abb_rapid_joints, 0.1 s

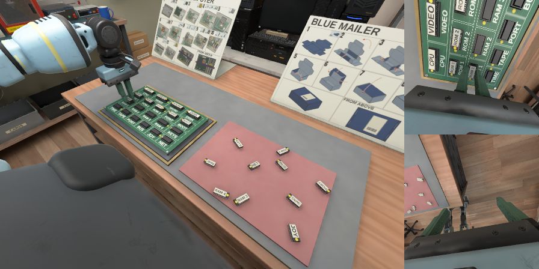R joints 151 57 -86 102 -65 115 -128, 436 -317 283, 0 0 -100, 0 -100 0, 110. L joints 134 86 -102 90 91 -92 -86, 430 593 51, 0 -1 -100, -100 -1 0, 15. Torso joints 369. Base. Head 39 46. Camera 189 51 411, 53 44 -73, 63 -77 0
T_ROB_R: MoveAbsJ [151.4,56.9,-86.2,102.5,-64.8,115.0,-128.1], vmax, fine, tool0;
T_ROB_R: g_MoveTo 110.0;
T_ROB_L: MoveAbsJ [134.0,86.4,-101.9,89.9,91.2,-92.1,-86.3], vmax, fine, tool0;
T_ROB_L: g_MoveTo 15.1;
Set_torso [369.1];
Set_base [0.0,0.0,0.0];
Set_head [39.3,46.5];

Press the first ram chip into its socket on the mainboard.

T_ROB_R: MoveAbsJ [151.4,56.7,-86.2,102.3,-64.8,115.0,-128.1], vmax, fine, tool0;
T_ROB_L: MoveAbsJ [132.5,86.3,-102.5,89.5,91.2,-90.1,-86.5], vmax, fine, tool0;
T_ROB_L: g_MoveTo 8.2;
Set_head [39.2,46.4];
